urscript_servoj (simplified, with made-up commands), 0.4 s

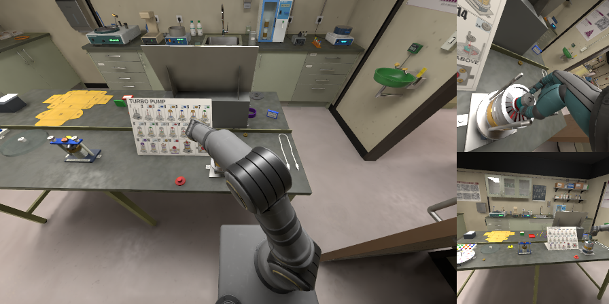R joints -58 25 -25 95 -34 60 97, 485 191 167, 3 -4 -100, 72 -69 6, 20, tips 13 17 104, 13 61 105, 6 37 61. Torso joints 570. Base. Head 0 50. Camera 16 160 688, 64 0 -77, 0 -100 0
servoj([-1.0120, 0.4434, -0.4311, 1.6560, -0.6009, 1.0385, 1.6971])
rq_move(193)
set_thumb([0.013, 0.017, 0.104])
set_index([0.013, 0.061, 0.105])
set_middle([0.006, 0.037, 0.061])
set_torso([0.570])
set_base([0.000, 0.000, 0.0000])
set_head([0.0013, 0.8724])

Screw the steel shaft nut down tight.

servoj([-0.7550, 0.1644, -0.2909, 2.0072, -0.5138, 0.3605, 0.7776])
set_middle([0.005, 0.037, 0.062])
set_base([0.000, 0.000, 0.0001])
